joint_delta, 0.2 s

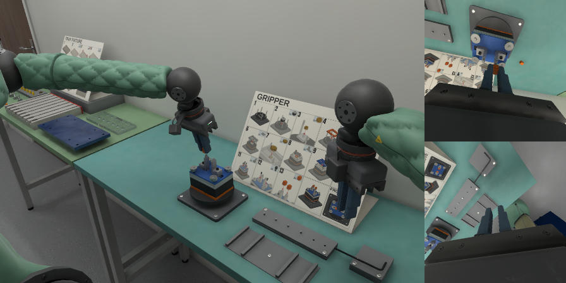R joints 66 69 -51 130 -86 108 106, 571 -352 1063, 0 0 -100, -74 -68 0, 14. L joints 101 38 -98 115 83 -78 63, 735 55 1028, 27 -7 -96, 27 96 0, 11. Torso joints 637. Camera 6 -388 1487, 77 44 -46, 47 -88 -5

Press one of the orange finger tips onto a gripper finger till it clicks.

L495502498503491505501489
